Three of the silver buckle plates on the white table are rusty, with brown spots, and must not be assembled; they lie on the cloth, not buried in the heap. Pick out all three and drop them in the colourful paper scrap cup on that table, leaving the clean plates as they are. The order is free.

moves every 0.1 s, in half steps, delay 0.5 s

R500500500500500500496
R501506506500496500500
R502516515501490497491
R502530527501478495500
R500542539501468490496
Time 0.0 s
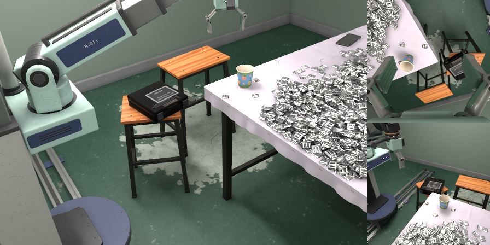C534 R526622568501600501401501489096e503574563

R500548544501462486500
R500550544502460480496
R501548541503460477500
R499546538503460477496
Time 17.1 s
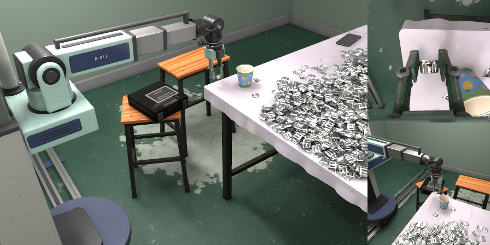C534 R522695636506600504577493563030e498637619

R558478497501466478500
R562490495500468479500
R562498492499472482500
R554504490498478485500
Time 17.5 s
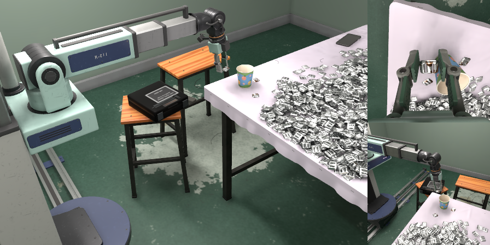C534 R528686634515598510560483578030e498630614

R541508491500486488500
R522506494500492493500
hold
R503500498
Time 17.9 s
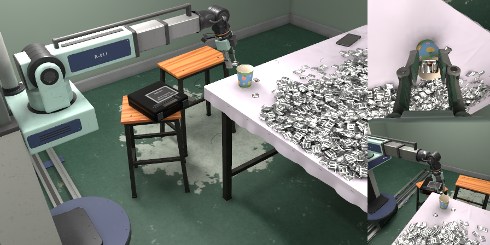C534 R538682633525596515539476589030e502628612

hold
hold
hold
R500500500500500500518
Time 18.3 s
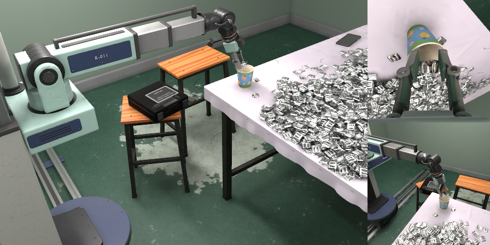C534 R546683632530594518528474592030e507630609

hold
hold
hold
hold
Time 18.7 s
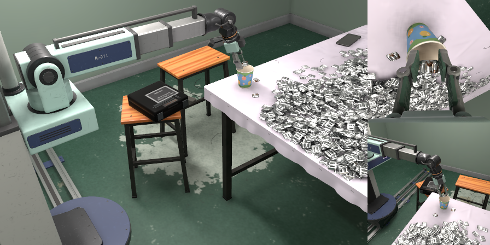C534 R546683631531594518527473592030e507630609

hold
R511494487
R526490469497500499500
R549492444491496505500
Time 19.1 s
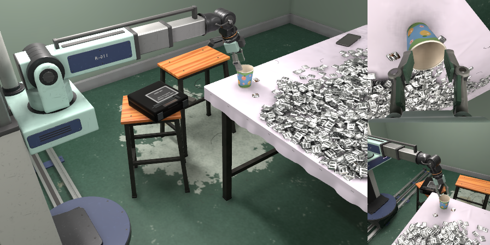C534 R546683631531594518527473592048e507630609

R564500427485492513500
R572518417481488523500
R571540418478484526500
R561566430480480530500
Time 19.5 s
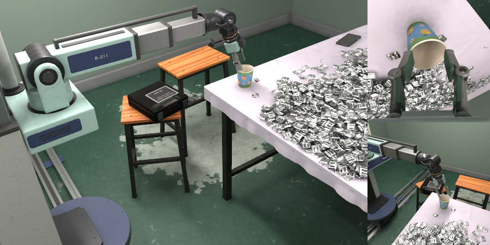C534 R547683630531594518527474592048e507630609

R551584443480480530500
R535586461485482527500
R521580476489484520500
R512562489494488513500
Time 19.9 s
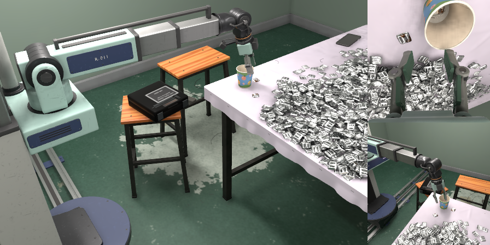C534 R558683618522597511524484596048e520628602

R504544495497492506500
R502524496499496503500
hold
hold
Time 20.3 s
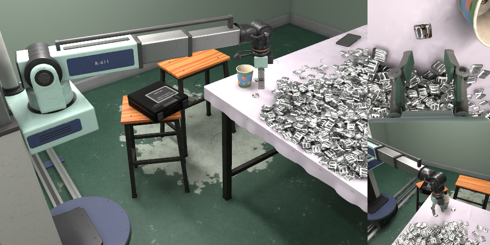C534 R566697609505600502515497599048e539638599

hold
hold
R503502501500500500460
R503504501500500500460
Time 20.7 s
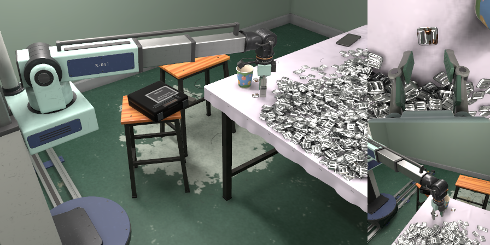C534 R567705608500600500510500600048e544645599

R504506500500500500461
R502508499
R502510499500502500500
R500510500
R493506500500502500500
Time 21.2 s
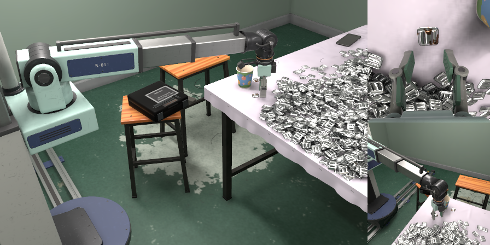C534 R567705608500600500510500600038e544646599

R482502501500506500500
R464500502500518500500
R446500503500530500500
R435500507500540500500
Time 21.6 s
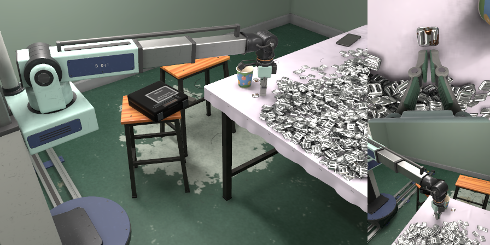C534 R568706607500600500510500599004e544647599

R430500510500542500500
R431500516500542500500
R431500521500540500500
R433500524500540500500
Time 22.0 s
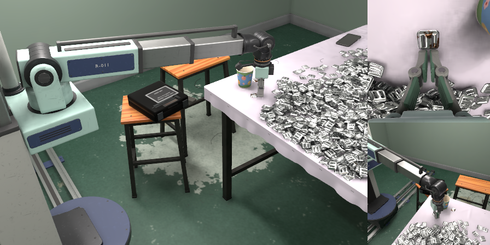C534 R564707608500600500517500599004e542647599

R435500528500538500500
R438500533500536500500
R440500537501534502500
R441500541501530502500
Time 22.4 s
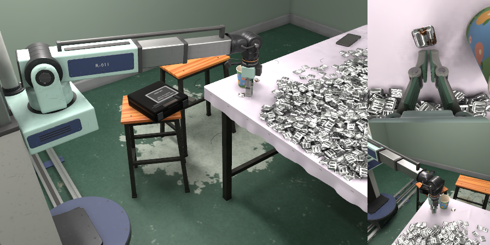C534 R552707610500600500540500591004e530647599

R443500542500528500500
R445500545500526500500
R449500548500526500500
R450500549501524502500
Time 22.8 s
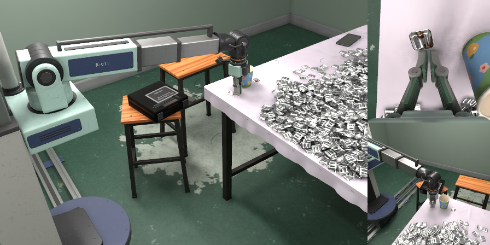C534 R541707615501600500560500580004e519647603

R453500550500524500500
R460500546500520500500
R467500539500516500500
R475500533501510502500
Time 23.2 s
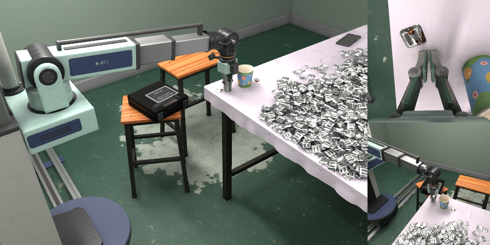C534 R531707622500600500573500568004e510647609

R480500525501508502500
R487500517
R491500512
hold
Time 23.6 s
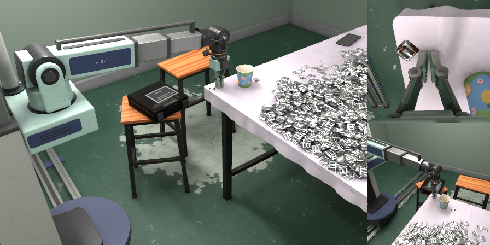C534 R523707630501600500582500558004e503647616

hold
R502494499
R500486500500500500540
R497480506
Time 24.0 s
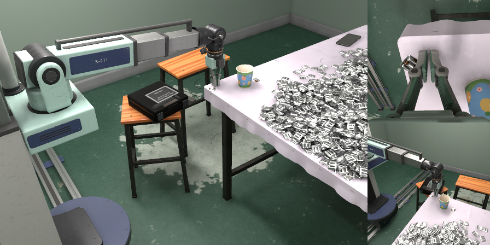C534 R520707635500600500584500554004e500647620

R488478516
R480484530
R473492541
R472504544
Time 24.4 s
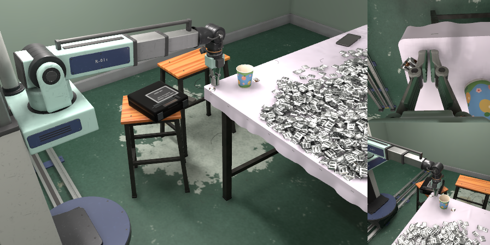C534 R519706635500600500584500554004e499647621

R476512539
R486510524
hold
hold
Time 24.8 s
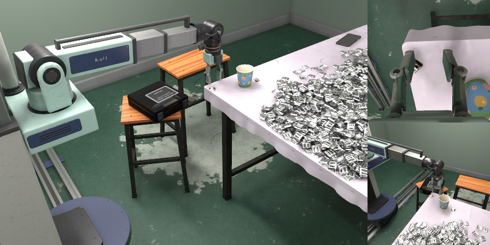C534 R517703638500600500584500554044e498644623

hold
R500492496500494500504
R500484493500486500500
R502476483500474500500
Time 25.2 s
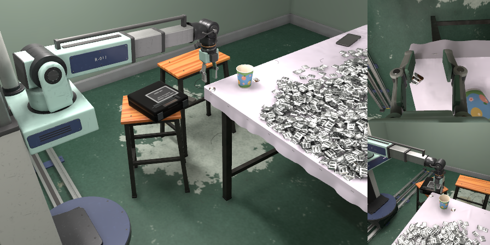C534 R514705644500600500584500554044e494645629

R504474475500466500500
R504478467500460500500
R503484466500458500500
R503490466500458500500
R505494465500458500500
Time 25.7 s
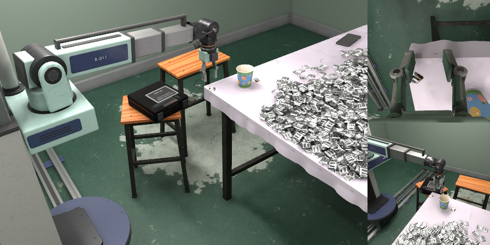C534 R514703644500600500582500557044e494644628

R504500463500458500500
R504504463500458500500
R503512466500458500500
R503516466500458500500
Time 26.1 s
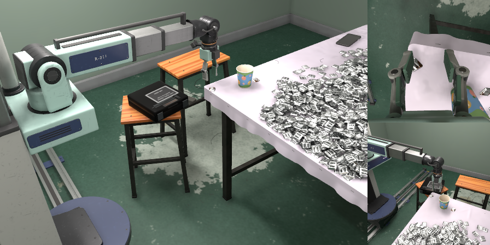C534 R514699639500600500568500573048e494641624

R505522472500462500500
R503524477499470498500
R502522487499478498500
R500518493500484500500
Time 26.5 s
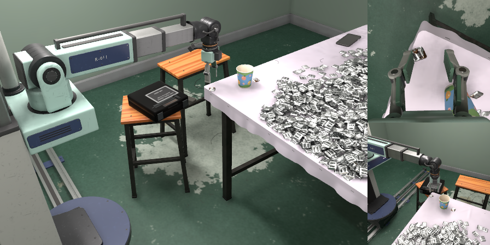C534 R515699633500600500547500588048e495640618

R500510496
hold
hold
hold
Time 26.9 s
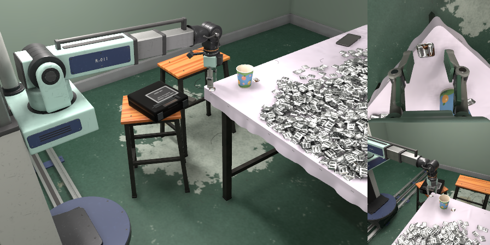C534 R516702628500600500526500597048e495643614

R500508500500502500500
R500514500500504500500
R500514500
hold
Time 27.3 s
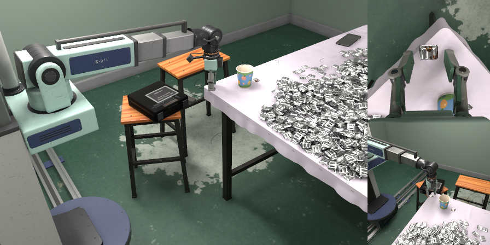C534 R516705627500600500519500598048e495645613

R500504500
hold
R500500500500500500482
hold
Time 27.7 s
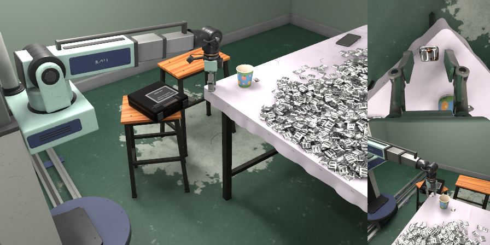C534 R516706627500600500520500598048e495646613

R500500500
hold
hold
hold
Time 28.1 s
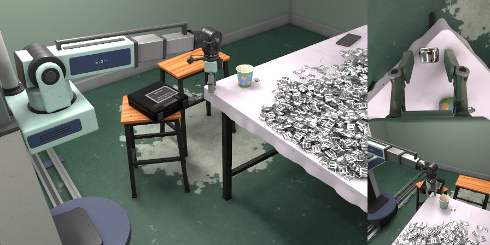C534 R516707627500600500521500598048e495647613

R502500503500508500500
R502500508500520500500
R504500511500532500500
R505500513500536500500
R505500513500538500500
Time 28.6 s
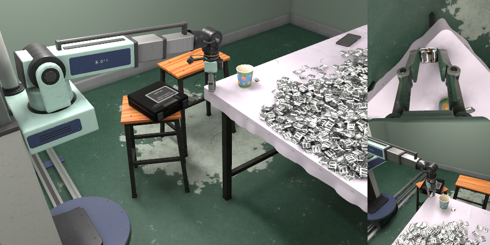C534 R516707627500600500521500598030e495647613

R506500515500540500500
R508500514500540500500
R508500514500540500500
R509500511500538500500
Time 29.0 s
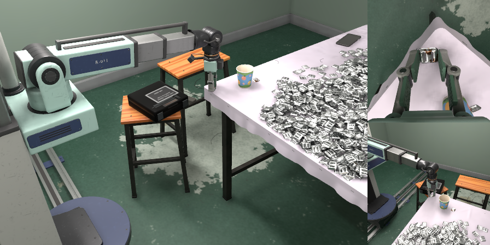C534 R516707628500600500533500595030e495647614

R509502511500538500500
R510502510500538500500
R510502510500540500500
R510500510500540500500
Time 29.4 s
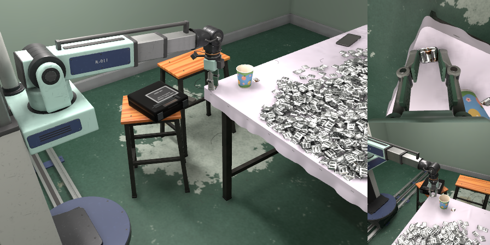C534 R517707630500600500554500584030e497647616

R510500510500538500500
R509500508500532500500
hold
R504502502500508500514
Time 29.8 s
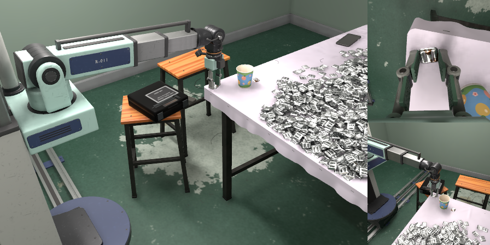C534 R519707632500600500572500569030e498647618

hold
hold
hold
hold
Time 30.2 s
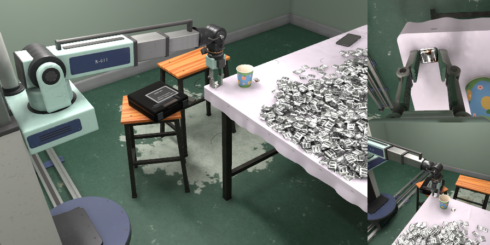C534 R521707634500600500585500552030e500647619

hold
R501496497500498500504
R505490493500494500500
R509488483500492500500
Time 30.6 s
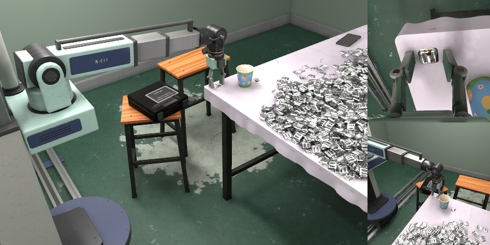C534 R521707634500600500586500551044e501647620

R517488474
R520492470
R519496473
R512498481
R506500490
